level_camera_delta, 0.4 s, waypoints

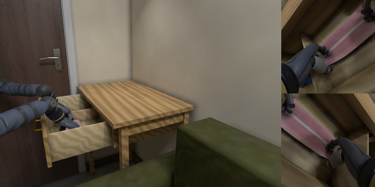R -348 478 809, -12 99 -9, 80 15 59, 35, tips 15 23 124, 24 73 126, 6 73 125, -10 40 66, -22 39 59. L -456 478 996, -14 99 -6, -91 -15 -38, 36, tips 15 -22 124, 24 -73 125, 6 -73 125, -10 -41 66, -21 -39 62. Base. Camera 1144, 0 28 96, 100 0 0

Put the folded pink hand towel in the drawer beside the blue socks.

R501502500500500500494t500503499i500498499m500497499r500501496l500500496 L501501501500500500486t500491499i500504500m500505500r500500495l501500495 B500500500
